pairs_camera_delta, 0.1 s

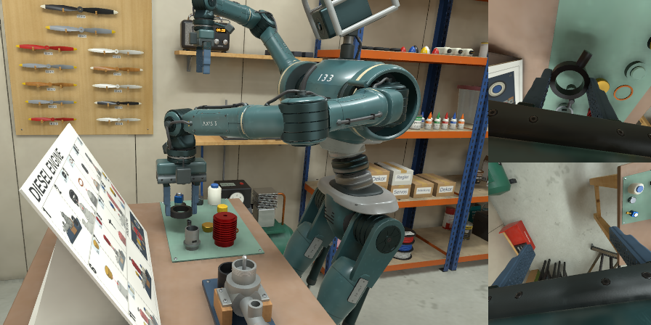R -135 -305 1248, -5 96 26, 29 26 -92, 110. L -150 111 910, -5 97 26, 96 -3 29, 51. Base. Camera 403, 5 -96 -26

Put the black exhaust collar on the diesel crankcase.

R: position x=+0 y=+0 z=+0 | L: position x=+15 y=-16 z=-34 rotation rx=-0.4 ry=+7.2 rz=+1.9 grip=-10 | base forward=+0 left=+0 turn_left=+0.0
